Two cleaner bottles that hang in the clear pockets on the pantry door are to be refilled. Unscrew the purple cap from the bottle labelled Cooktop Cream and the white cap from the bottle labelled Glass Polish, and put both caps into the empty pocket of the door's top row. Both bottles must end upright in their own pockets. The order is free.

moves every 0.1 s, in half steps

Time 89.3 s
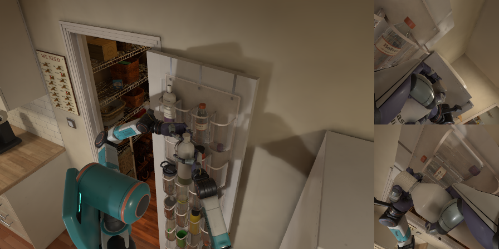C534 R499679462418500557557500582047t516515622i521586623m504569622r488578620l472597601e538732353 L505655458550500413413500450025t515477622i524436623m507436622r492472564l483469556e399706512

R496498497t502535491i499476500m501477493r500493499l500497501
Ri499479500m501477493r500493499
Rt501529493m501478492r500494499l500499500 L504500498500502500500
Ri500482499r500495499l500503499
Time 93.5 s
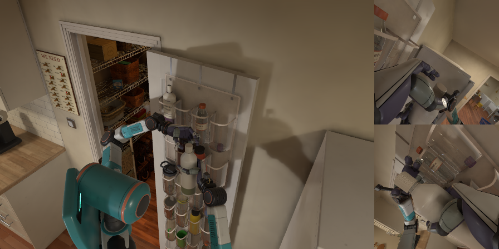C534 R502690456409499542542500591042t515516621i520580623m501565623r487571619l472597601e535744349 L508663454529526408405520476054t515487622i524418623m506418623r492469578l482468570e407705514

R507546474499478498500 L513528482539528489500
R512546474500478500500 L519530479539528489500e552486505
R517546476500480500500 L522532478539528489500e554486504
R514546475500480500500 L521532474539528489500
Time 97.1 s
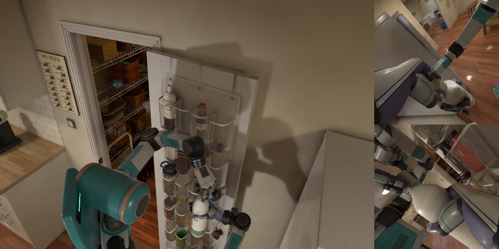C534 R514736429404499473473500596042t515515621i520580623m506565623r487571620l472597601e525760352 L522712430500600500447500585031t515476622i524429623m506432623r492469578l482468570e462696507

Li500506500m500500499
Rt501531493m499480492r500496499 Lt500499500
Lt501485495i499509498m500509497r500500498l501500499
Lt502473490i498515496m499515495r500501496l501501496
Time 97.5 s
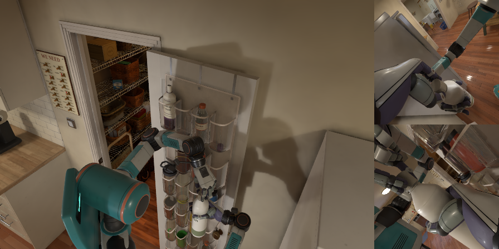C534 R514736429404499473473500596042t516515621i520580623m504565623r487571620l472597601e525760352 L522712430500600500447500585026t515475622i524434623m506434622r492469578l482468570e462696507

Rr500494499 Lt501481493i498510497m500510497l502501496
Lt501480492i498511497m500510496r500501496l502501496
Lt502477491i497513497m500511496r500501496l502500496
Rt500531493r501496499 Lt502474490i498514496m499512495r500501496l501501496
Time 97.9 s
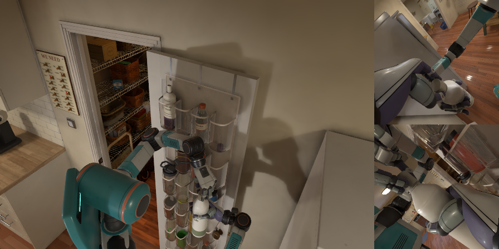C534 R515736429404499473473500596042t516515621i520580623m503565623r487570620l472597601e525760352 L522712430500600500447500585024t516474621i524435623m506435623r492470574l484469565e462696507

Li498515496m499513495r500501496l501501496
Li498514496m500512495r500501496l500501496
Lt502475491r500501496
Lt502476491i497513497m500511496r500501496l500500498
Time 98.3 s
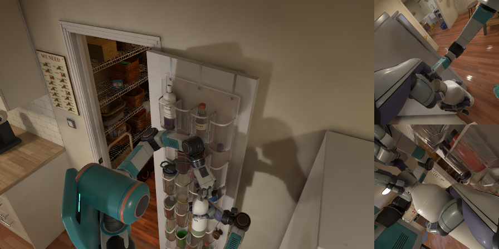C534 R514736429404499473473500596042t516515621i520580623m503565623r487571619l472597601e525760352 L522712430500600500447500585023t516474622i524435623m506435622r492471569l484470559e462697507

L499498498i498512497r500501496l500499498
L499498498500498500500t501478492m500510496r500500496
R500500500500504500500 L500500500500492500500i498512497m500510496
R499502503500508500500 L499502503500484500500t501479493i498511497r500500497
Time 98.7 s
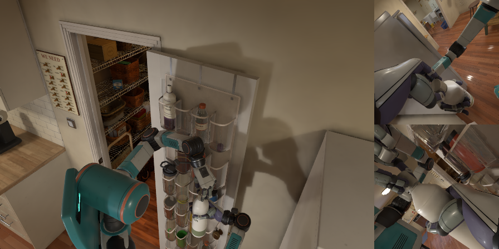C534 R515736429403499474474500597042t516515621i520580623m503565623r487571619l472597601e525760352 L523712430500600500445500584023t515474622i524435623m506435623r492472566l483469557e462696507

R499504503500510500500 L499502503500480500500r500500497
R499504503500510500500 L499502503500480500500
R501504502502510499500 L501502502500480500500t506477491i498511497m499512495r500499498
R502502504502510499500 L501502502500478500500t508474490i497512497m499514494
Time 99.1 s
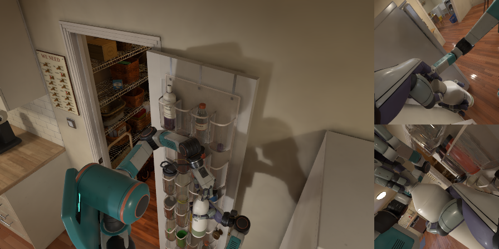C534 R515737430402498480480500598042t516515621i520580623m503565623r487571619l472597601e524762349 L523713430500600500435500576023t511473621i524436623m507434623r492472564l483469557e460696508

R502502504500512500500t499531493i501486500 L501502502500478500500t510471488i497514496m499516493
R501504502500512500500 L501502502500478500500t512470488m499517493
R500504500501512497500 L501502502502478499500
R501504502501512497500 L501502502502478499500t515472489i497512497
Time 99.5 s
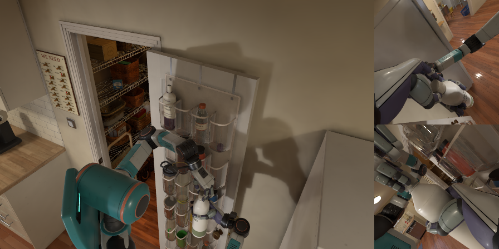C534 R515738431401499488488501599044t516515622i521584623m503565623r487570619l472597601e524763347 L523714430500600500422500563022t507473621i524438622m508434623r492471564l483469557e459695508

R501504502502512499500 L502502504500478500500t517473489i497510497m498516493
R499504503502514499500 L503502505500478500500t520475491i497509498e493486499
R499504503502514499500 L501502506500474500500t521477492i498507498m498514495
R498502501502516499500 L499502503500470500500t521479492m498514494
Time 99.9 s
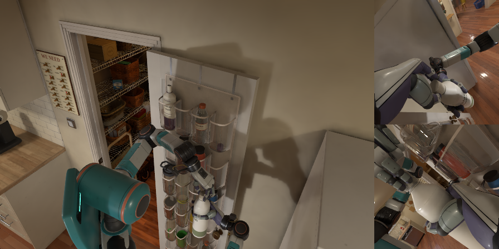C534 R516739433400498495495501600044t516515621i521584623m503564623r487570619l472597601e523765344 L523715431500600499414500551022t505473621i524439623m508433623r492471564l483469557e458693508

R501504502502520499500 L502504504503464501500t520480493i498506498m498513495
R505506506502524499500 L504506507503458501500t517481494
R506508508502524499500 L504506504500454500500t507478492i497512497
R504510507502524499500 L502508504500452500500t502474490i497516496m499511496
